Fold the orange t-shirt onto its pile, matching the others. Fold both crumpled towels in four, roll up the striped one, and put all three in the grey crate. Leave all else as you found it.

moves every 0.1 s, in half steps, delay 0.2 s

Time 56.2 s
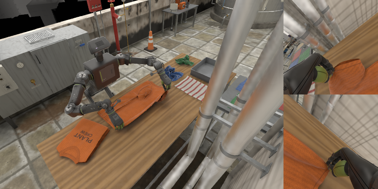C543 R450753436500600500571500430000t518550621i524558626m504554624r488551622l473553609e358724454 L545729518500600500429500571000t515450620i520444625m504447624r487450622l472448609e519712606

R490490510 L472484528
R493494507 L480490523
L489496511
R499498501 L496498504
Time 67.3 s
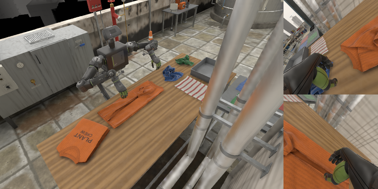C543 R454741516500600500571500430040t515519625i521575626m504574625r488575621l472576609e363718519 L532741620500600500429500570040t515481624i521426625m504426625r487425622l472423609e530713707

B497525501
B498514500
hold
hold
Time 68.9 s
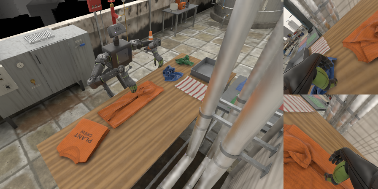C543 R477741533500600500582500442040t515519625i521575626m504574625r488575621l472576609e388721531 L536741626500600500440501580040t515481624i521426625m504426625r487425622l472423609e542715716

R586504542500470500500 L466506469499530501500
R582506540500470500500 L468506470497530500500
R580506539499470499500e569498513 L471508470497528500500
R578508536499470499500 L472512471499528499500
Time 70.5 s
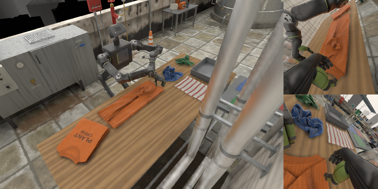C543 R538753561498600499597502526040t515519625i521575626m504574625r488575621l472576609e442722550 L515756603500600496518504598040t515481624i521426625m504426625r487425622l472423609e544727697

R525560514 L487548487
R515544510 L492536491
R504522504 L494518497e499504501
hold
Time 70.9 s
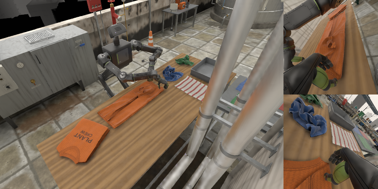C543 R546767565497600500596503529040t515519625i521575626m504574625r488575621l472576609e450726559 L513767599499600496521504598040t515481624i521426625m504426625r487425622l472423609e543733694

L497496500
hold
hold
hold
hold
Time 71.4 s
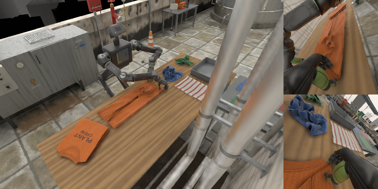C543 R546768565498600500596502529040t515519625i521575626m504574625r488575621l472576609e450726559 L513768599499600496521504598040t515481624i521426625m504426625r487425622l472423609e543733695

R497496497 L496498499
hold
R497498500
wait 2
R504504504e508492506 L499506504
R510510504e511490511 L500512506
R507508501e507494510 L500508506
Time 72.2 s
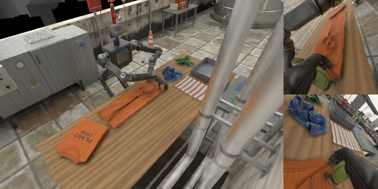C543 R546768565498600500596502529040t515519625i521575626m504574625r488575621l472576609e451726560 L513768599499600496521504598040t515481624i521426625m504426625r487425622l472423609e543733695

hold
hold
hold
R497502500 L497504500
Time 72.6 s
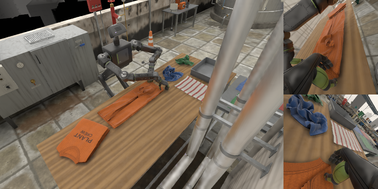C543 R548770565498600500596502529040t515519625i521575626m504574625r488575621l472576609e452725561 L513770600499600496521504598040t515481624i521426625m504426625r487425622l472423609e542734696

R499508501e503498503 L497510500
R499512501e500496500 L497514500
R496510499e499498499 L497512500
R496506499 L497506500
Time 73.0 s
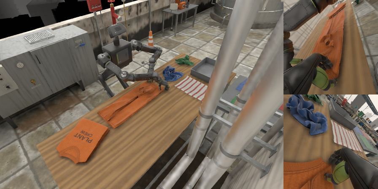C543 R548771565498600500596502529040t515519625i521575626m504574625r488575621l472576609e452725560 L513771600499600496521504598040t515481624i521426625m504426625r487425622l472423609e542735696

Li500499500
hold
Lm500499501
Rt500502500i500499500r500496500l500497500 Lt500499500r500504500l500504500
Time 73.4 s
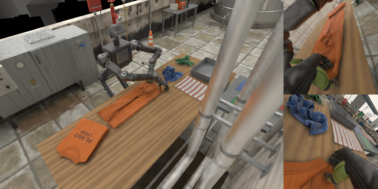C543 R548772565498600500596502529040t515519625i521575626m504574625r488575621l472576609e452724561 L513772600500600496521504598039t515481624i521427625m504426625r487425622l472423609e542735696

Rt500507499i500497500m500499500r500494500l500494500 Lt500494499i500502500m500501500r500506500l500506500
Rt500505500i500495500m500496500r500496500l500496500 Lt500496500i500503500m500504500r500503500l500503500
Rt501510498i500496499m500498499r500497500l500497500 Lt501492499i500504500m500503500r500503500l500503500
Rt500501500i500498500m500497500r500500501l500501500 Lt500500501i500502500r500499500l500499500
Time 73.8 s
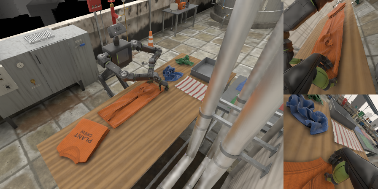C543 R548772565497600500596503529037t515521624i521572626m504573625r488570621l472572609e452724561 L513772600499600496521504598034t515477624i521428625m504427625r487430622l472428609e542735696

Rt501511498i500495499m500498500r500496500l500496500 Lt500494499i500504499m500502499r500504500l500503500
Rt500498500i501500500r500501500l500501500 Lt501488497i500508498m500504499l500504500
Rt500508499i500497500r500496500l500496500 Li500507499r500504500
Rt501515497i500494499m500497499r500497500 Li500506499m500503499r500502500l500503500
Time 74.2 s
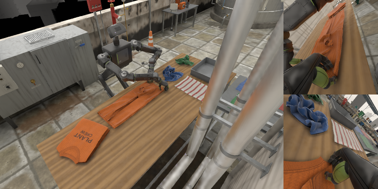C543 R548772565497600499596503529029t515524624i521567625m504570625r488568622l472570609e452724561 L513773600499600496521504598024t516469623i521431625m504431624r487433622l472431609e542735696

Rt502525493i499488497m500494498 Lt500496500i500505500m500503500r500502500
Rt502527491i500487496m500492498r500497500l500498500 Lt500496499i500506499m500503500r500502500l500502500
Ri500490497m500493499r500497500l500497500 Lt500492498i500507499m500504500r500503500l500502500
Rt501507498i500494499r500496500l500496500 Lt500496499r500503500l500503500
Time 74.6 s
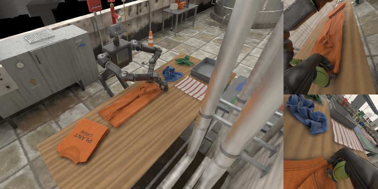C543 R548773565497600500596503529003t517543619i520559623m504564623r488565622l472567609e452724561 L513773600499600496521504598011t516461621i521436624m504435624r487436622l472434609e542735696

Rt500502501i500496500m500499501r500496500l500496500 Lt500502501i500502500r500503500l500503500
Rt500498502i500497500r500496500l500496500 Lt499506503r500503500l501503500
Rt500497502i500498500r500498500 Li500500501
Rt499493502i500501500m500501500r500501500l500501500 Lt499506502i500498501m500499501r500499500l500499500
